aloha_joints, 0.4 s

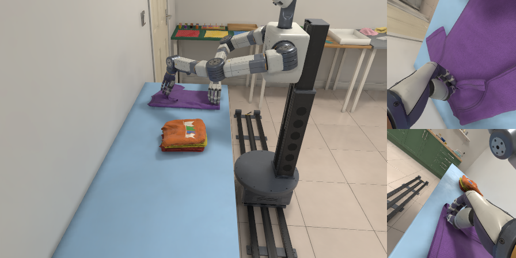R joints 63 39 -95 114 83 -24 -25, 381 43 29, 0 34 -94, 2 94 34, 0, tips 16 43 122, 21 56 125, 4 55 124, -13 51 122, -27 53 110. L joints 75 -3 -82 40 72 -64 -57, 695 -28 40, 33 41 -85, 0 90 43, 0, tips 15 -43 122, 21 -55 124, 4 -55 124, -12 -52 122, -28 -54 109. Torso joints 653. Base. Camera 428 1546 816, 5 -83 -55, -100 -7 1
[1.317, -0.051, -1.431, 0.705, 1.264, -1.121, -0.987, 0.00, 0.015, -0.043, 0.122, 0.021, -0.055, 0.124, 0.004, -0.055, 0.124, -0.012, -0.052, 0.122, -0.028, -0.054, 0.109, 1.100, 0.685, -1.659, 1.994, 1.445, -0.425, -0.442, 0.00, 0.016, 0.043, 0.122, 0.021, 0.056, 0.125, 0.004, 0.055, 0.124, -0.013, 0.051, 0.122, -0.027, 0.053, 0.110, 0.653, 0.000, 0.000, 0.000]

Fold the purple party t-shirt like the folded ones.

[1.309, -0.061, -1.434, 0.689, 1.257, -1.113, -0.993, 0.00, 0.016, -0.050, 0.119, 0.021, -0.050, 0.123, 0.004, -0.055, 0.124, -0.012, -0.052, 0.122, -0.028, -0.054, 0.109, 1.094, 0.686, -1.660, 1.988, 1.455, -0.420, -0.457, 0.00, 0.017, 0.051, 0.119, 0.020, 0.048, 0.122, 0.004, 0.053, 0.123, -0.013, 0.051, 0.122, -0.027, 0.053, 0.110, 0.653, 0.000, 0.000, 0.000]
